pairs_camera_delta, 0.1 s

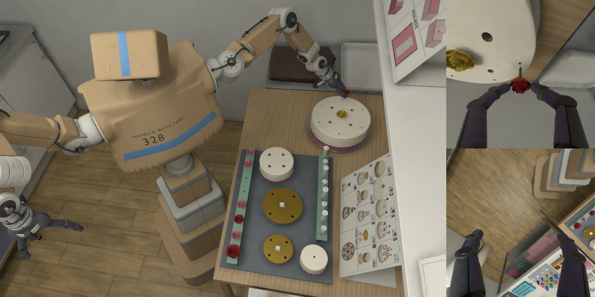R -461 253 916, 11 58 81, 87 -45 20, 126, tips 0 -74 146, 0 74 147. L 562 -267 1566, 72 39 58, -3 -81 58, 34, tips 0 25 146, 0 -26 147. Base. Camera 1322, -11 -58 -81

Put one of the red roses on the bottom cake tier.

R: position x=+0 y=+0 z=+0 rotation rx=+0.0 ry=+0.0 rz=+0.0 | L: position x=+0 y=+0 z=+1 rotation rx=-0.1 ry=+0.1 rz=+0.0 grip=-15 thumb thumb_x=+0 thumb_y=-12 thumb_z=-3 index index_x=+0 index_y=+18 index_z=-5 | base forward=+0 left=+0 turn_left=+0.0
